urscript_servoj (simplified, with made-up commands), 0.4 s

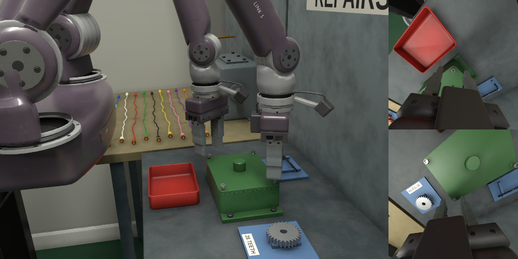R joints -17 33 31 84 -1 32 -141, 461 -71 97, 0 -1 -100, 37 93 -1, 34. L joints -20 20 36 108 0 16 149, 353 80 94, 0 0 -100, 78 62 0, 49. Torso joints 788. Base. Camera 239 -709 428, 10 93 -34, 99 -12 -6
right: servoj([-0.2894, 0.5762, 0.5396, 1.4677, -0.0095, 0.5614, -2.4677])
right: rq_move(162)
left: servoj([-0.3574, 0.3468, 0.6332, 1.8889, 0.0013, 0.2738, 2.6007])
left: rq_move(123)
set_torso([0.788])
set_base([0.000, 0.000, 0.0000])

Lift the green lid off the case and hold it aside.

right: servoj([-0.1510, 0.4249, 0.6060, 1.6368, 0.0000, 0.4776, -1.9414])
right: rq_move(58)
left: servoj([-0.4432, 0.4279, 0.5504, 1.7465, -0.0009, 0.4179, 2.2183])
left: rq_move(118)
